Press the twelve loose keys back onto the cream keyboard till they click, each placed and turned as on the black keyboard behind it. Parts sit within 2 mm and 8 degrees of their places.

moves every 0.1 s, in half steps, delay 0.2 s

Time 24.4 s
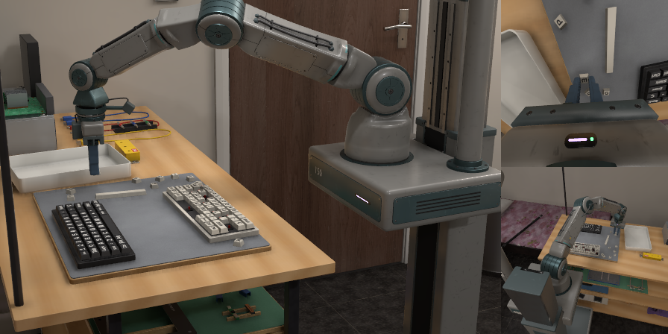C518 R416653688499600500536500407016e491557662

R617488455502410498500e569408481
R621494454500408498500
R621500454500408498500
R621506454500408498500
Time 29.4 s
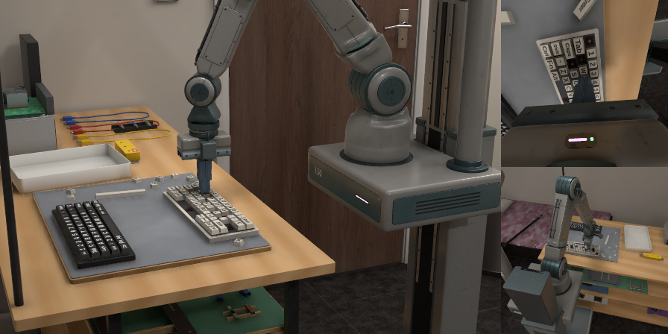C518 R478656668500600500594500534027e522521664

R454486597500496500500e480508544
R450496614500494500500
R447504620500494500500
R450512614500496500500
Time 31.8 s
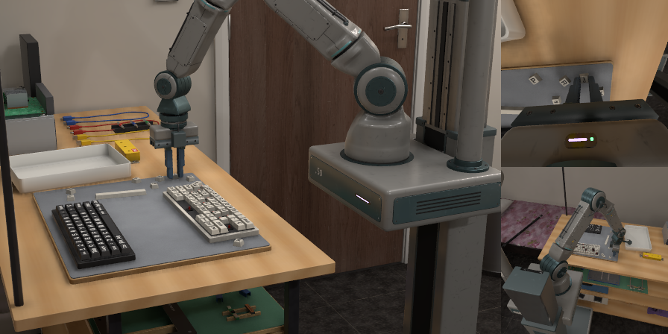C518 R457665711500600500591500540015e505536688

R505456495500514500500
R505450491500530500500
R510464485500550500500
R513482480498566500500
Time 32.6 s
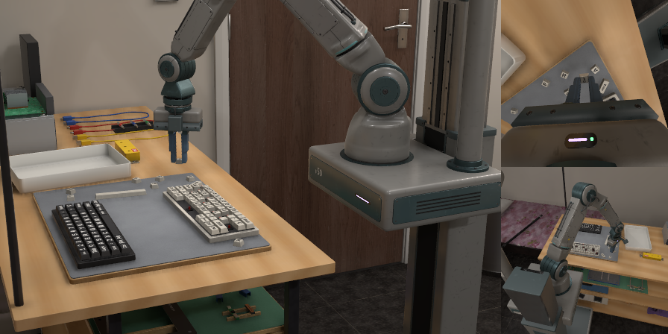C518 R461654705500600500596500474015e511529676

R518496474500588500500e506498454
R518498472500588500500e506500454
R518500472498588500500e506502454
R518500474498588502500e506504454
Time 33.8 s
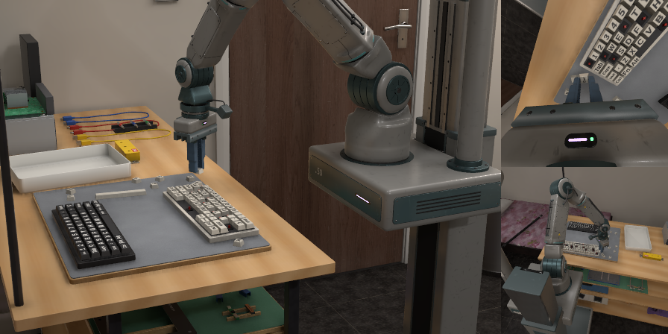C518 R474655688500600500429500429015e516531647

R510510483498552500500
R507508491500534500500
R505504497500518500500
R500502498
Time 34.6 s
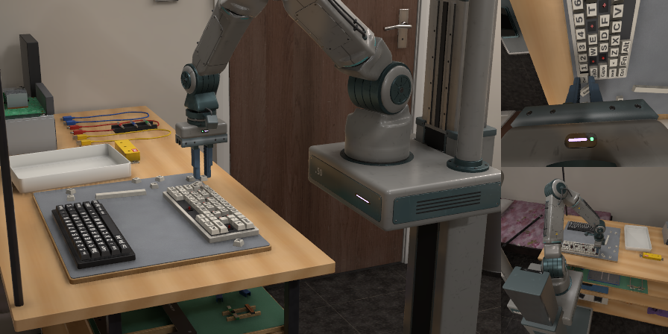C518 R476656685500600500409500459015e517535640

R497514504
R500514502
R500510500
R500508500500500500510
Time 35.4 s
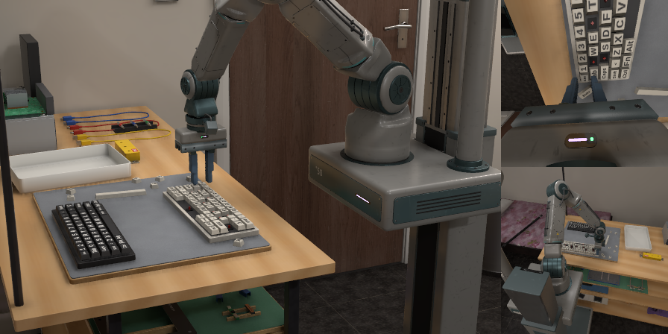C518 R475660686500600500409500459022e514536640

R503490494
R500496498
hold
hold
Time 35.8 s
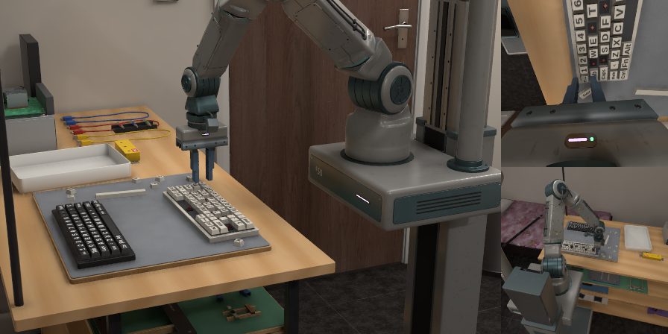C518 R476658684500600500409500459022e516535640

R500500500500500500478
R500500500
hold
hold
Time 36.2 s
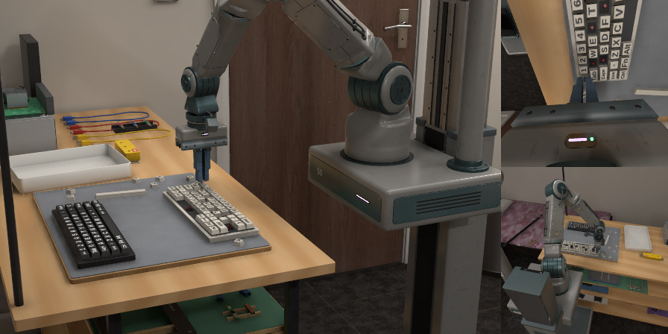C518 R476658684500600500409500459000e516535640

hold
R500510500
R500520500
R500526500
R500528500
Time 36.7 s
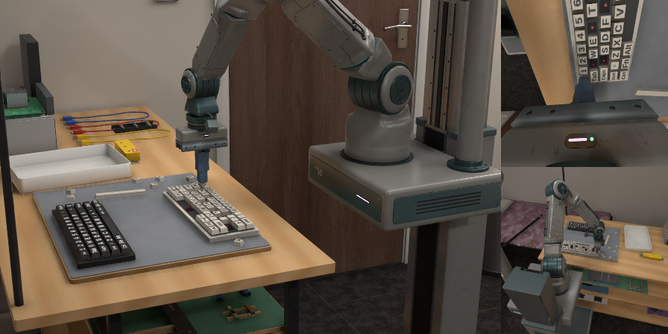C518 R476660684500600500409500459000e515536640

R500530500
hold
hold
R500502500e503504492
R497478504500500498527e515492490
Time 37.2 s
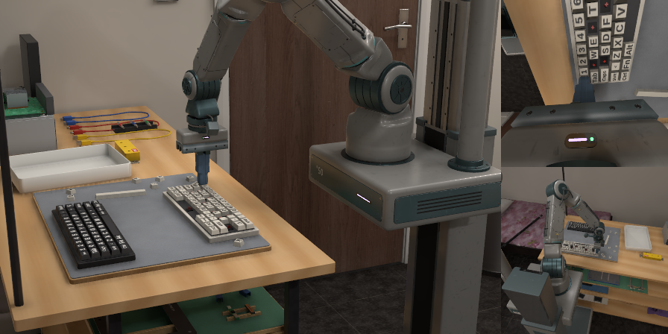C518 R476660684500600500409499459000e515536641

R494468517500498500500
R489474535500494500500
R478488560500490500500
R471498577500486500500
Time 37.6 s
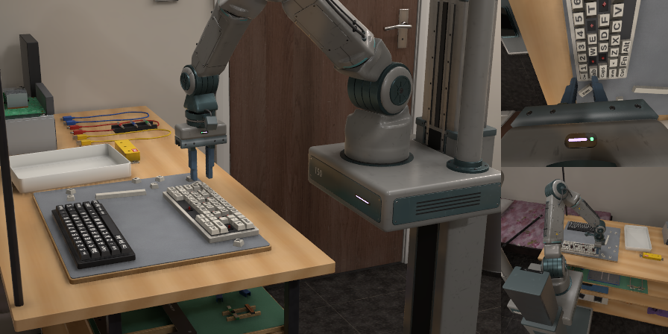C518 R475655688500600500410500457027e516535642

R472506585500486500500
R473512579502486500500e455526548
R478516560502490500500e465526536
R487518539500494500500e474520527
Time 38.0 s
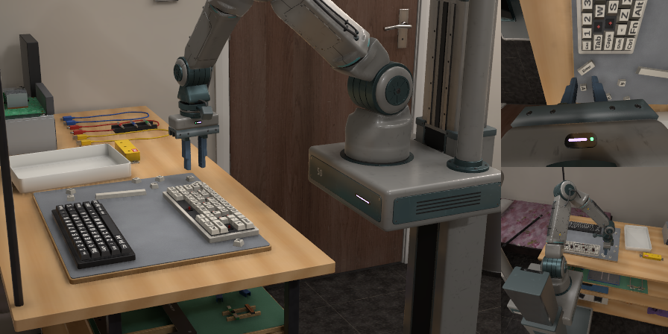C518 R469656703500600500414500449027e506538652

R493510519
hold
R500500500
hold
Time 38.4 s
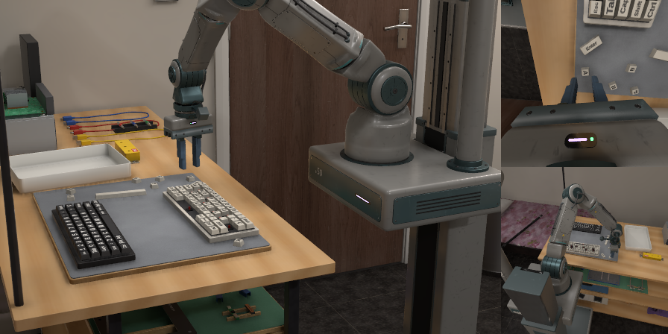C518 R466659710501600500416500445027e503541656

R500502500
R501516496
R503528492500502500500
R501530494
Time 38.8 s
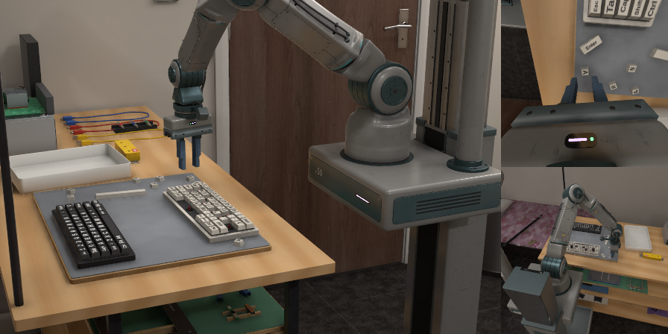C518 R466660710500600500416500445027e502542656

R501524496
R500516500
R500508500500500500473
hold
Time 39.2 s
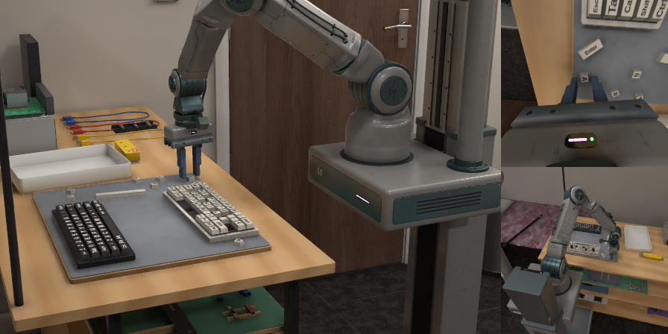C518 R466665709500600500416500446027e500545657

hold
hold
R500498500
R500484500
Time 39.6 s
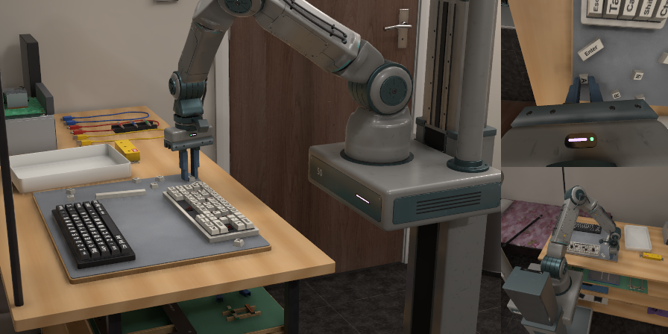C518 R466666709500600500416500446016e500545657

R500468498500498502500
R501454492500486502500
R502450486500468500500
R503464478500446498500e529468492
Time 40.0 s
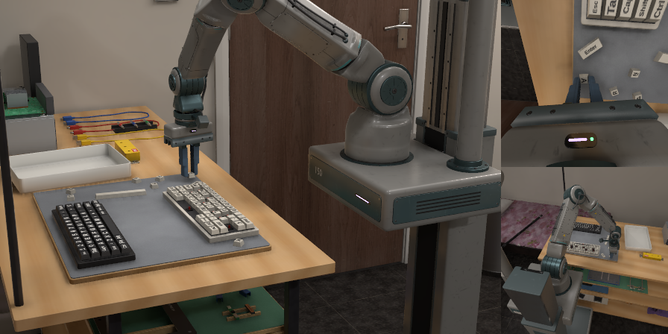C518 R466661709500600500417500445016e504540656

R504482468500428498500e527474498
R503490462500414498500e527472506
R503492462500408500500e527470510
R503492460500406500500
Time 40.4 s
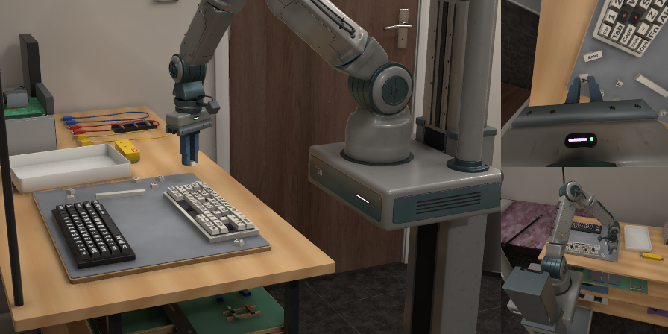C518 R467654702500600500457500410016e510533656

R503494460500406500500
R503496460500406500500
R503498460500406500500
R504500458502406500500
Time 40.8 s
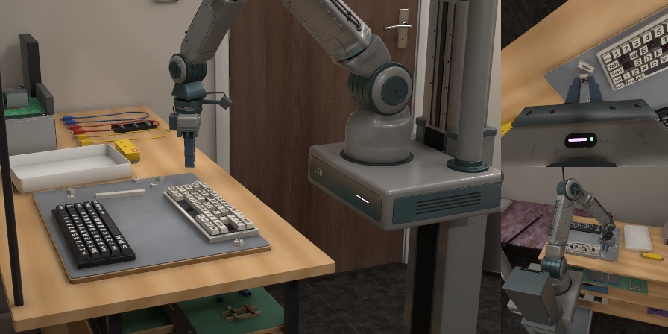C518 R468653693500600500527500404016e515528660

R504502458502406500500e513488508
R504504458500406498500e511490508
R505506460500406498500e509492511
R505506460500406500500e506492513
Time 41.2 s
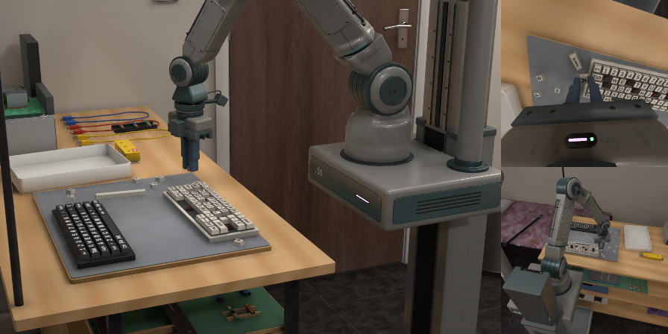C518 R469653684500600500584500445016e518525662

R503506460500406500500
R503508462500412500500
R503510466500424500500
R503510476500444500500
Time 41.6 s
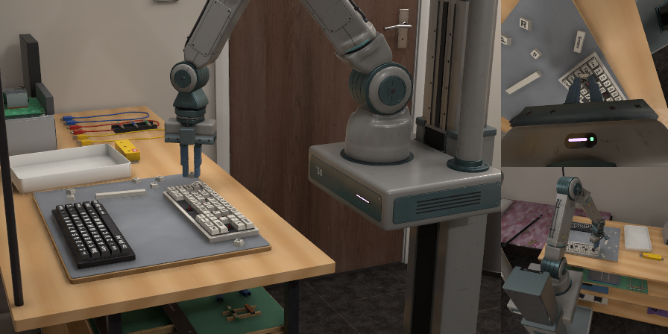C518 R471654677500600500600500504016e519523665

R502510484500464500500
R501508492500482500500
hold
hold
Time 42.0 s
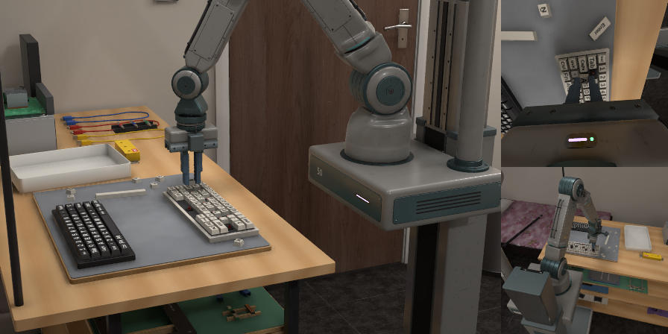C518 R471657672500600500591500542016e518524667

hold
R502504500
R502508498
R502512498
R500514498
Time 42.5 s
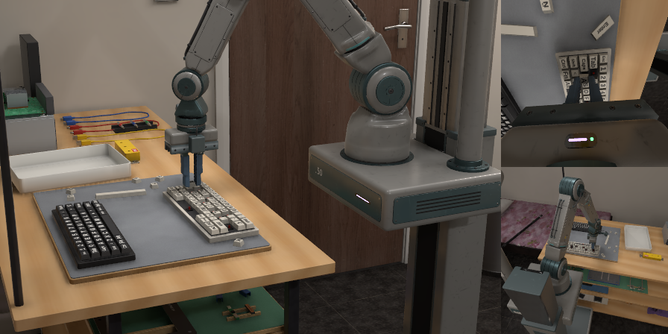C518 R471657672500600500591500542016e518524667

R500510500
R500506500500500500510
R500504500500500500507
hold
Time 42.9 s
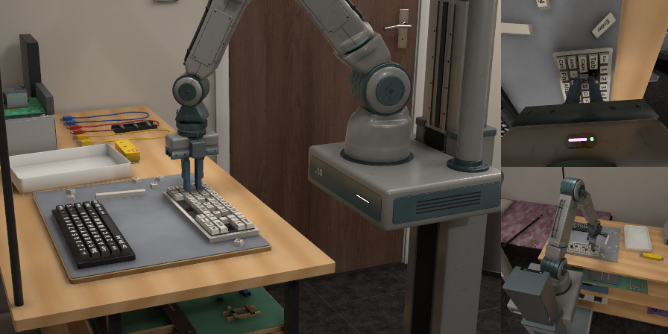C518 R472660672500600500591500542016e516525667

hold
R498500502
R497494504
R497486508
hold
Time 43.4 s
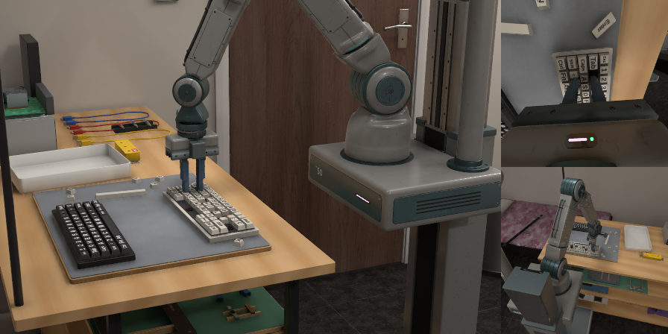C518 R471660672500600500591500542023e516525667

hold
hold
R500500500500500500477
hold
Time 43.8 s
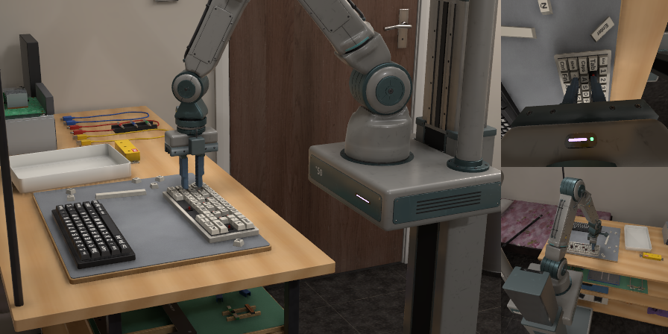C518 R471658673500600500591500542023e517524667

hold
hold
hold
R500510498
R500520498
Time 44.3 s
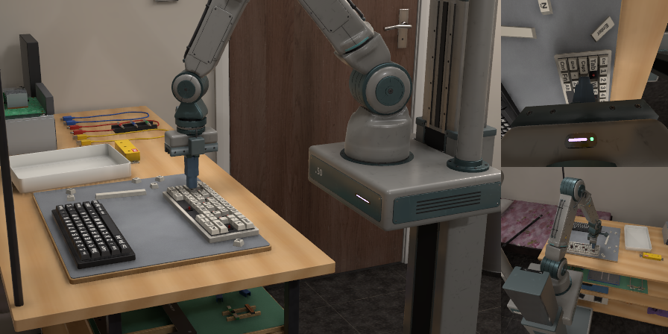C518 R471658673500600500591500541000e517524667

R500526500
R500530500
R500530500
hold
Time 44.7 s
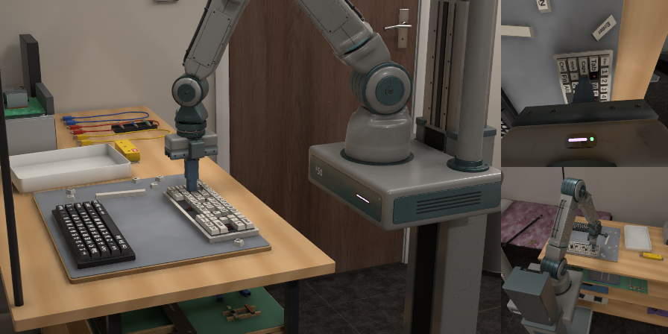C518 R471660672499600500591501542000e515526667

hold
hold
R500502500e501502492
R499478504500502498527
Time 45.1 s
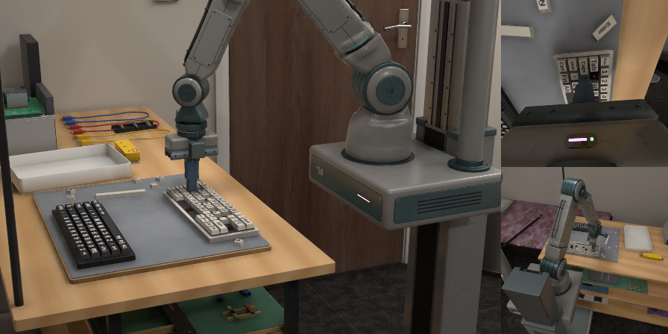C518 R471660672499600500591501542000e515526667

R492466517500514500500
R481468534500528500500
R462482557500548500500
R451490576500564500500
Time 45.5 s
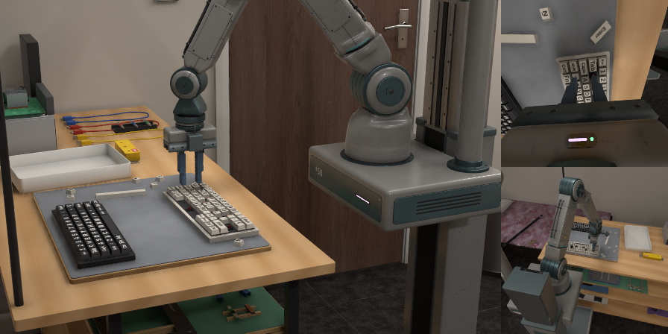C518 R469655676500600500595500532027e518524667

R445496589500576500500
R441504595500580500500e454540514
R443512591500576502500e450546513
R451516580500566502500
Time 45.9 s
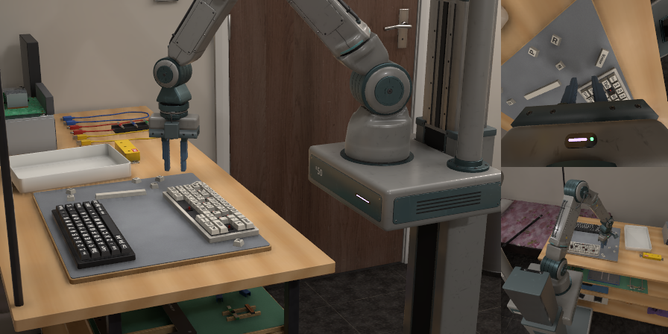C518 R457654694501600500598499478027e510530670

R464520560500550500500
R477522537500532500500
R490514517500516502500
R497504506
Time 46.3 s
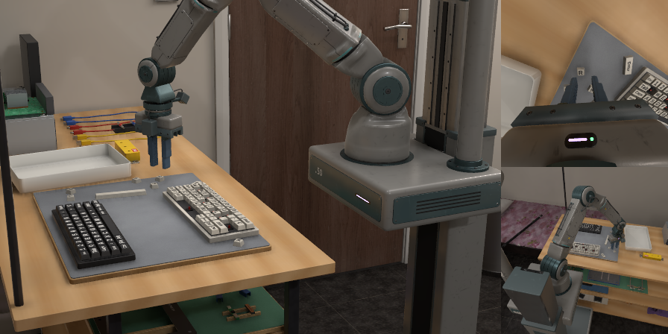C518 R447659708501600500581499441027e502539674

hold
hold
hold
hold
R501516496
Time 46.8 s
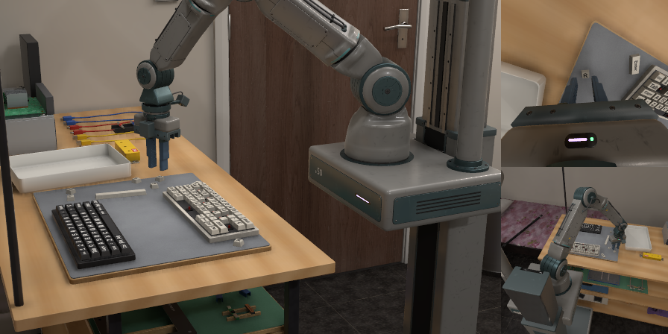C518 R447659708500600500580500440027e501539674

R501530494
R501532496
R500524498
R500514500
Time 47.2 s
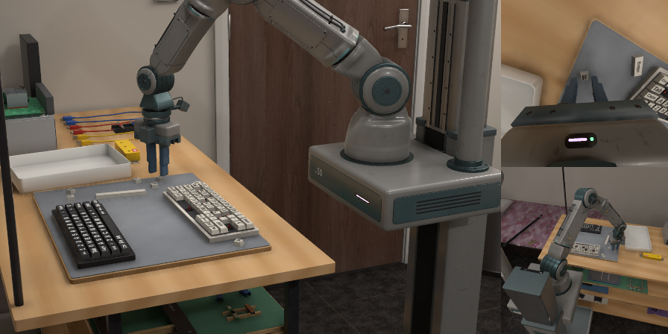C518 R447664707500600500580500441027e499542674

R500506500500500500473
hold
hold
hold
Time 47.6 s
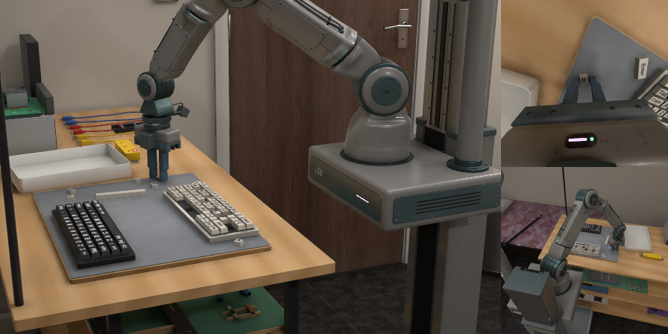C518 R447665707500600500580500441015e499543675

R500498500
R500484500
R502468498
R510450485500504500500
R523440467500510500500
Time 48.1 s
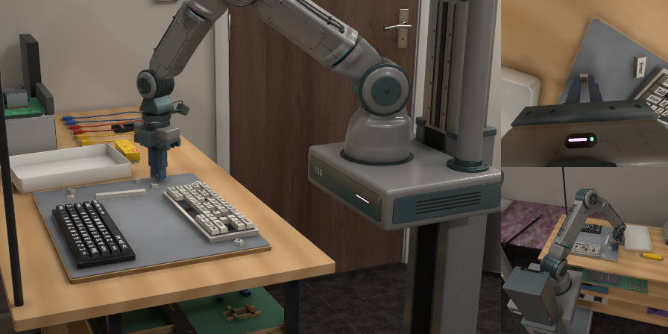C518 R448662707500600500580500441015e500541674

R538452443500518500500
R551472424500524498500e547462440
R559486411500528498500e547466434
R563492406500530500500e551468440
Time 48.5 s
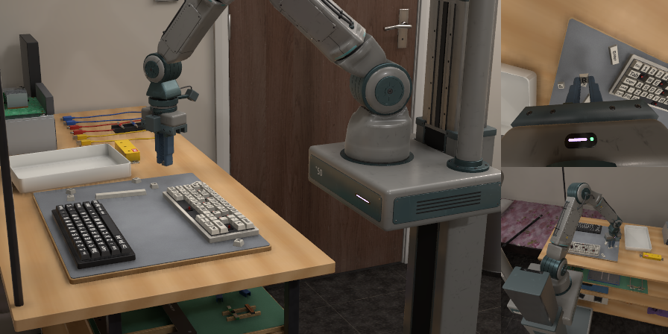C518 R457652693500600500571500429015e510531666

R566500404500530500500
R565506406500528500500
R559512411498528500500
R553516422498524500500
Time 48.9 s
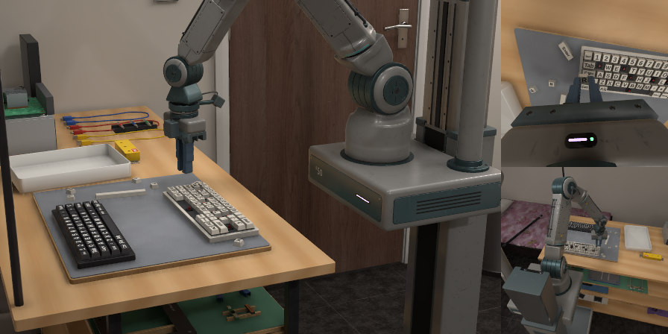C518 R472652673499600501553501415015e521525653

R538520443498518500500
R525522463500512500500
R513514482
hold
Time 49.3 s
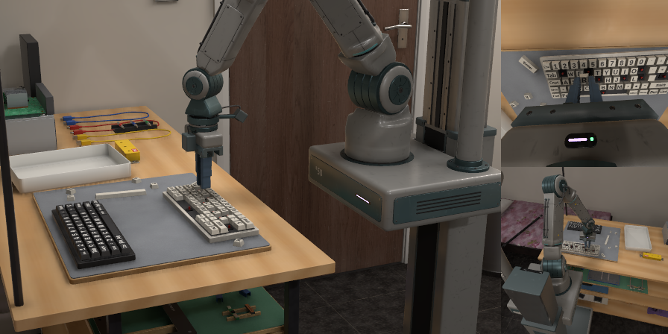C518 R480656662500600500542501409015e526524647

R500500500
hold
hold
hold
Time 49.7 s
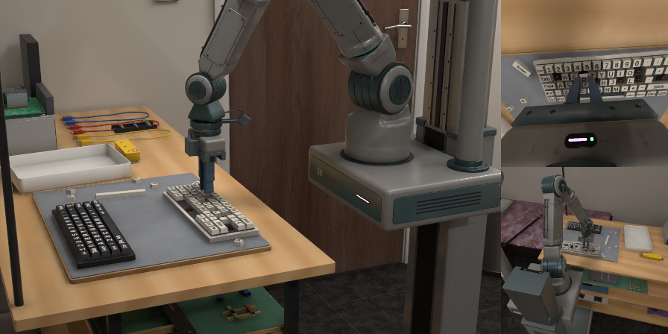C518 R480656662500600500542500409015e526524647

R498504502
R495510503500502500500
R497514504
R500514502
R500510500
